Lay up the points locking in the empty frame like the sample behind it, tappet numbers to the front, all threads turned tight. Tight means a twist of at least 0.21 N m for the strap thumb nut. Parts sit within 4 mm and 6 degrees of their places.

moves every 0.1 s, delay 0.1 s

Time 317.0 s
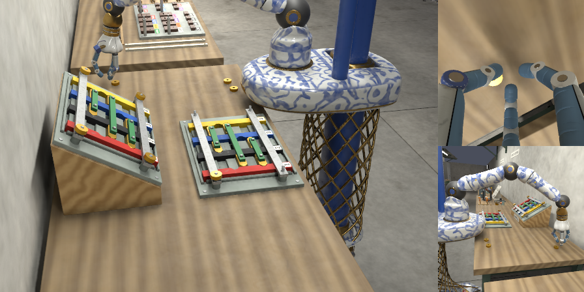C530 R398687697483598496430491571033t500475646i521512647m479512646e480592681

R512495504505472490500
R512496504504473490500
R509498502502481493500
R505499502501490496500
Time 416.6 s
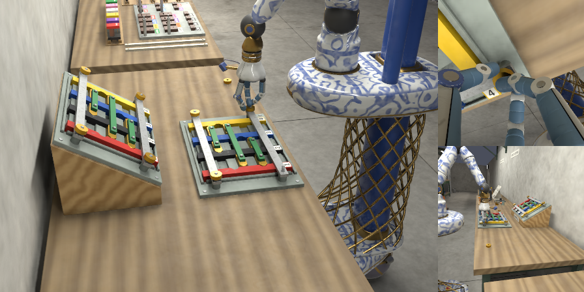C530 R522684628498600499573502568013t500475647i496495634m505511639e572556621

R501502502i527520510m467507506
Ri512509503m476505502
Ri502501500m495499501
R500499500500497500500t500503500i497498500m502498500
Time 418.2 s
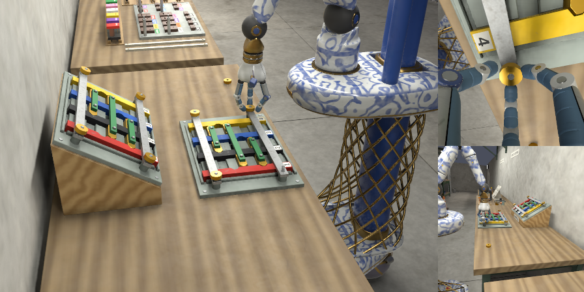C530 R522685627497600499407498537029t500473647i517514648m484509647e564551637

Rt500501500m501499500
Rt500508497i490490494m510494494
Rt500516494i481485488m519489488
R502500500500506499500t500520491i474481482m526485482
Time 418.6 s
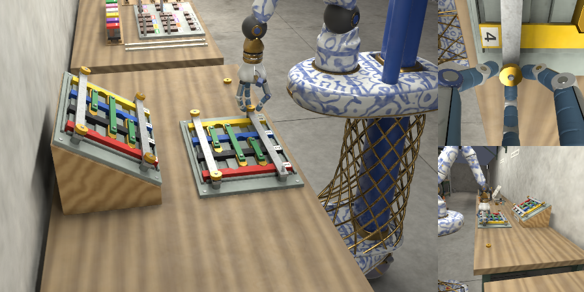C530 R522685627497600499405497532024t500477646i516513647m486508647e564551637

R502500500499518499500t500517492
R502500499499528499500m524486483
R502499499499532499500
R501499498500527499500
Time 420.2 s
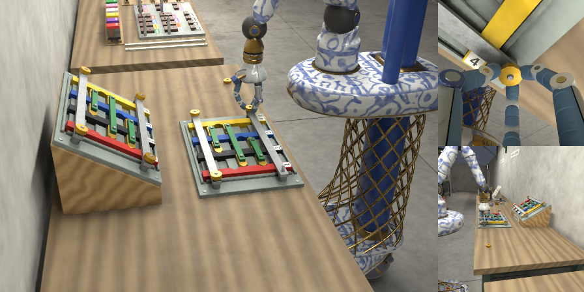C530 R523685627498600499461500592021t500478645i515512646m488509646e567553631

hold
Ri475484484m520484485
hold
R500500500500500500500
hold
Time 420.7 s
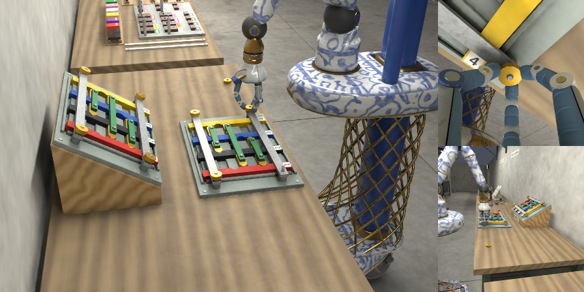C530 R523685627498600499460500592021t500477645i515511646m488508646e567553632

hold
hold
R500499499500496500500t500513494i482489489m514488490
R500499498500487500500t500504499i494497498m504496498
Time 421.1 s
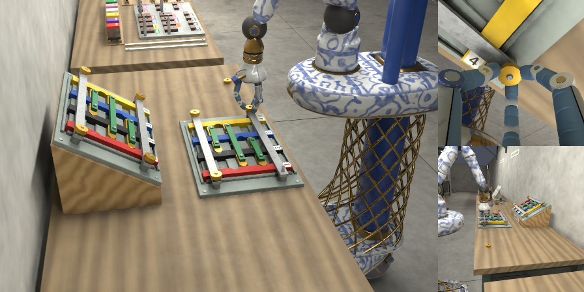C530 R523685627498600499459500591021t500477645i515511646m488508646e567553632

R500499498500470501500t500499500i501500500m500501500
R500498498501455501500t500498500m500501500
R499499498501448501500t500497500i503498500m500501499
R499499498501446501500t500497500i503498499m500502499
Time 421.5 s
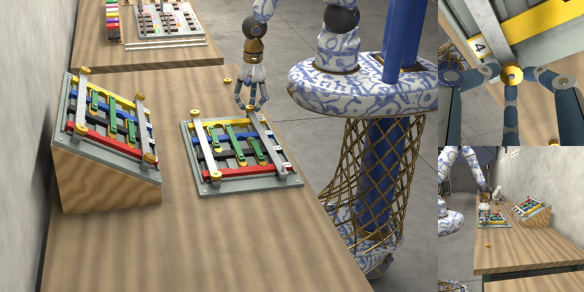C530 R523685626498600499414499552028t500475646i517515647m483508647e565552636

R499499499501446501500t500495500i506500499m497504499
R500500499501446501500i508500499m492506499
R500500500501447501500t500499501i507500500m491506500
R500500500501447501500i499497500m502498500
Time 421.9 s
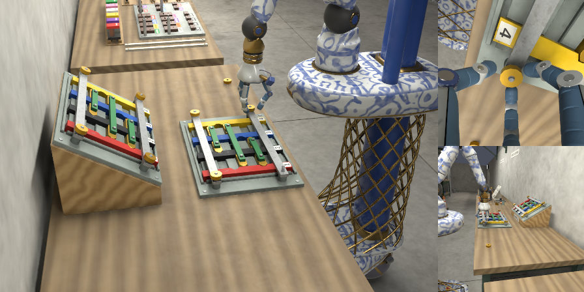C530 R522685626497600499404497473040t500471646i524514646m477514646e562551641

R500500500501447501500t500503501m503498501
R500500500501451501500t500504500m503497500
R500500500500469500500t500505500i496498500m504497500
R500500500500489500500t500505500i496498500m504497500
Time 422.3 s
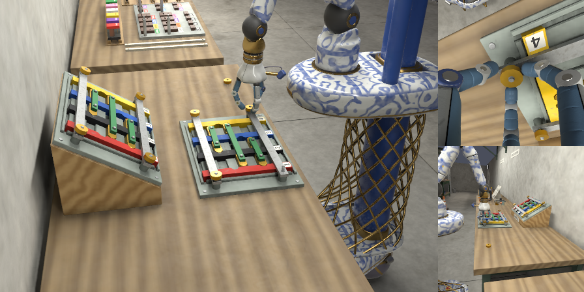C530 R522685626498600499441497420031t500475646i520511646m480511647e559551645

Rt500505500i496498500m504497500
Rt500505500i500501500m500500499
Rt500505500i501501500m500501499
Rt500503499i495497498m507497498
Rt500508496i487492494m515491494
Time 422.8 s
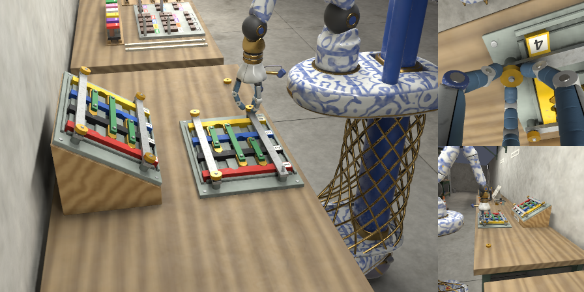C530 R522685626497600499442497419025t500481647i518511646m482511647e559551645

R501500499t500513492i480488489m522487488
R501500500t500515492i479489489m522487487
Ri480490489
hold
Ri481489489
R501500500500513499500t500517491i477487486m525486484
R501500500499536499500t500518491m526486484
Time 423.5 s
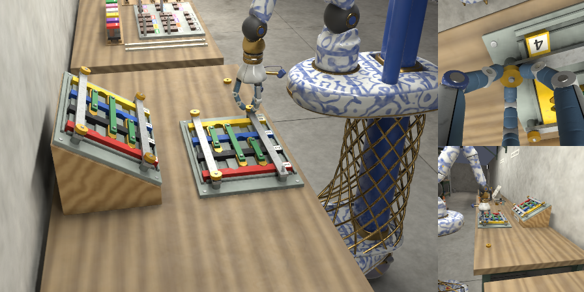C530 R522685626497600499440497420023t500481646i517510646m483509646e559551645

R502499499499552499500i475488485
R502499499499557498500m522483485
R501500499499558498500i471493485m519479485
R500500500499558499500i472498486m518475484
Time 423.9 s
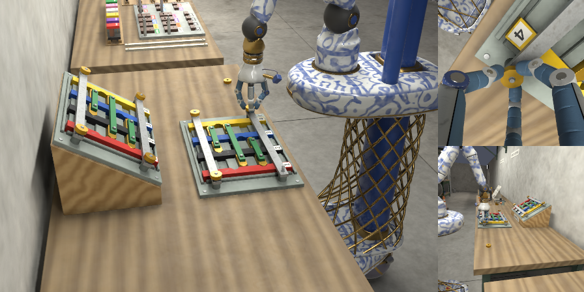C530 R523685626498600499402498482021t500483645i519502645m489517646e562551640

R500499500499552499500i472503487m515471484
R500499501499541499500i472507488m512467485
R500499503500528499500t500517491i474510489m510464484
R501498504500518500500i476515491m509463484
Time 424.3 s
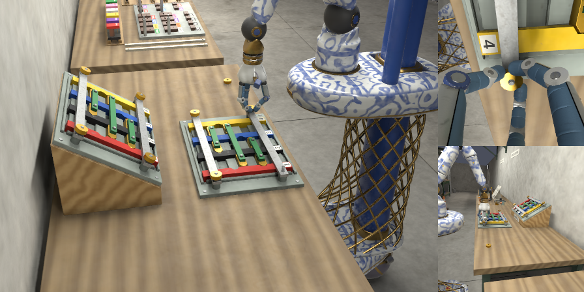C530 R522685625498600499413499548019t500484645i515495643m494520644e564552636

R501499501500498500500
hold
hold
hold
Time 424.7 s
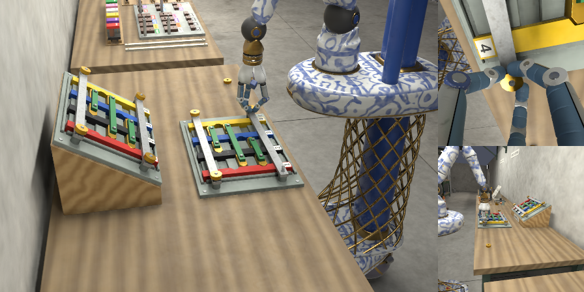C530 R523685625498600499414499550019t500485644i514495643m494522644e564552635

R500499503t501516491i476515491
R500499503500501500500
R500499503499511500500t501516491
R500499503499522500500t501516491
R500499503500519500500t501516491
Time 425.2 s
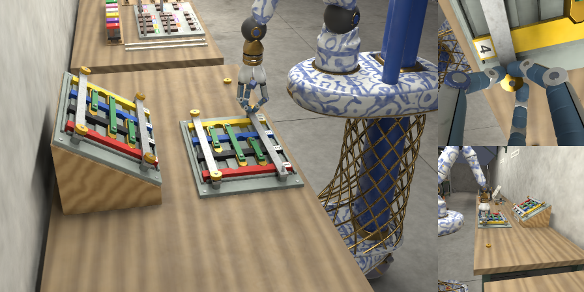C530 R522685625498600499420499559019t500485644i513495642m495522644e564552635

Rt500514492i481502490m512473487
hold
hold
R500498502499514499500
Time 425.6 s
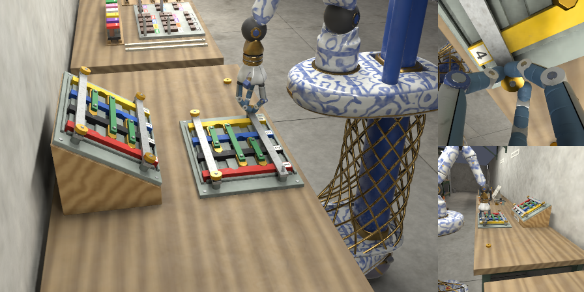C530 R522686625498600499427499569019t500484644i513492641m499522642e564552634

R500498502499525499500
R500498502500518500500
Rt500517492i483506494m508472489
hold
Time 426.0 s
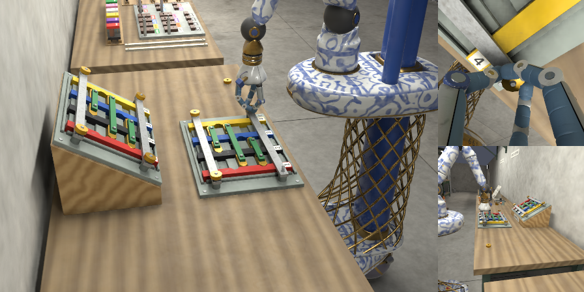C530 R522685625499600498445500584019t500484644i509489638m503522641e565553633

hold
R500500501500500500500
hold
Rt500518491i483506494m504475492
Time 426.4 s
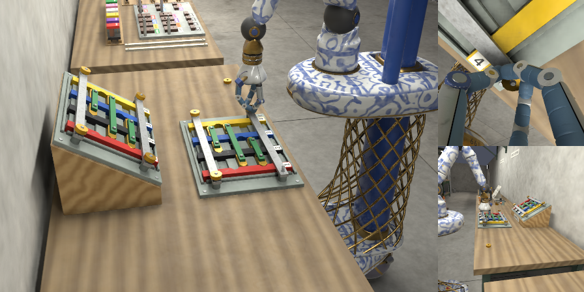C530 R522685625498600498446501584017t500485645i508489638m506519639e565553633

hold
Rt500516492i486505494m507481492
R501501502500494500500t500507497i495501498m503494497
R501500502501486500500t500499500i500500499m499500500
R500500503501473501500i501500499m497501501
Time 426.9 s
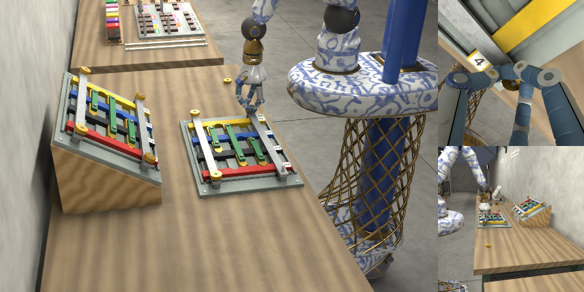C530 R522685625498600498442500581017t500484646i509490639m508519638e565552633

R500499503500460501500t500499499i501501499m496502501
R500498503500452501500t500499499i501502500m496502501
R499498502501451501500t500496499i503504501m493502501
R499499502501451501500t500489500i512514505m481501505
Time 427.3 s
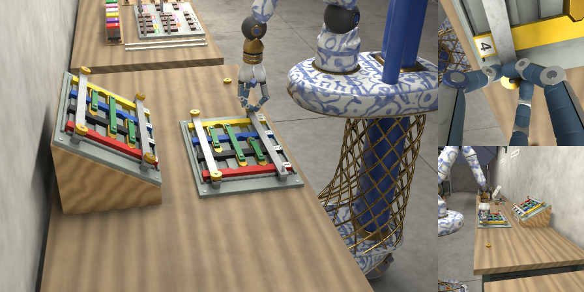C530 R522684625498600498406499535022t500480646i513490639m504521639e563551638

R500499502501451501500t500488500i513522506m478497506
R500499502501451501500t500492501i514523506m482498505
R500500500501452501500t500500501i504517505m490491504
R499500500501453501500t500503501i498504502m497492502
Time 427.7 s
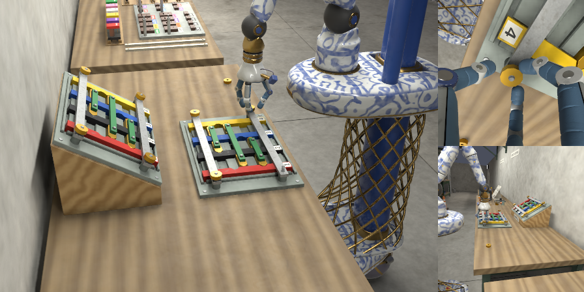C530 R522684626498600499404498472039t500469646i525510645m484519644e562551642

R499500500501454501500t500504500m500494501
R500500500500468500500t500505500i495495499m504496500
Rt500505500i495496499m504497500
R500500500500498500500t500504500i495497499m502499500
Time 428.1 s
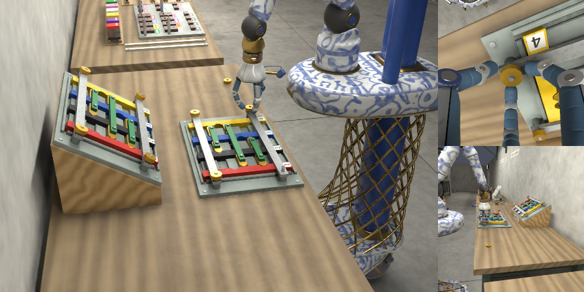C530 R522684626498600499438498421034t500473646i523514647m481511647e559551646

Rt500505500i496497500m500500499
Rt500505500i496498500
R500500500500505500500t500505500i496498500
R500500500500518499500t500502499i497498498m504498498
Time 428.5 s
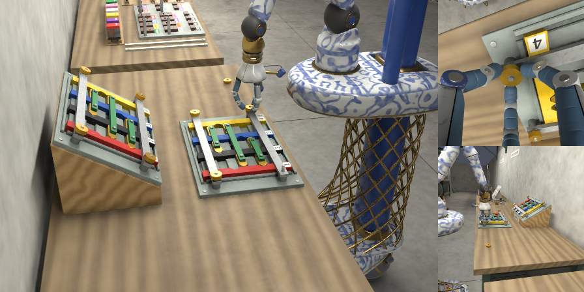C530 R522684626498600499440498420027t500479647i519511647m481511647e559551646

R500501500500528499500t500509495i487492493m514492493
R500501500500531500500t500516491i478488487m523486487
R501500500499532500500t500518491i476489486m523485486
R501499499499532499500i474491486m520485487
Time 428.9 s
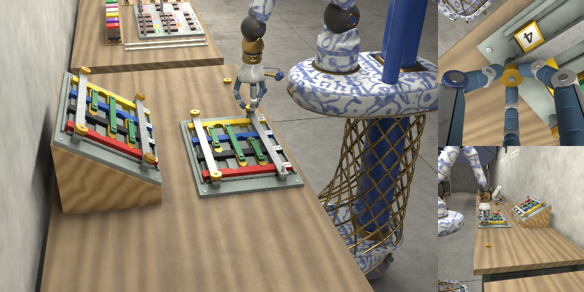C530 R522685626498600499413498450023t500481646i519507646m486511645e560551643

R500499499499532499500t500518491i472492485m519482487
R500499500500532500500i473495485m518479486
R500499500500532500500i473498486m517477486
R500499500499532499500i472501487m515475486
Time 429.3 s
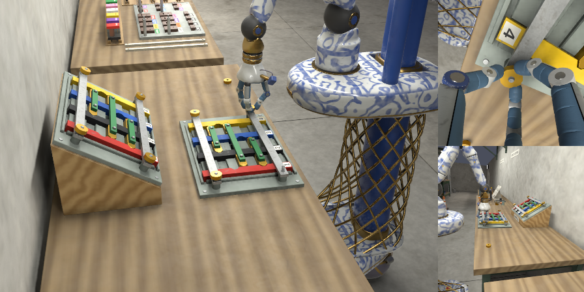C530 R523685626498600499400498496021t500482645i519501645m488516645e562551640

R499499501499528499500i472504487m514472486
R500500500500495500500t500518491i472507488m512469486
Rt501518491i471509488m510468486
Rt501518491m511467485
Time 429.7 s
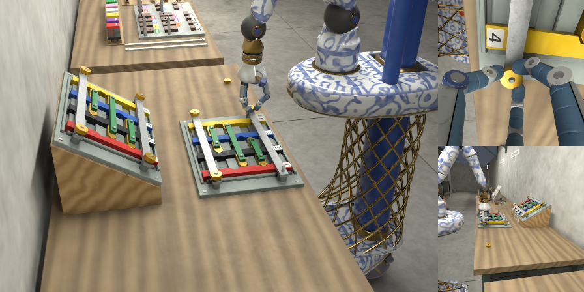C530 R523685625499600499401499515021t500482645i518500644m489517645e562551639

Rt501518490i471508487
hold
R500500501500500500500t501514493i478505491m512476488
R500500502500497500500t500505498i494500498m505493497
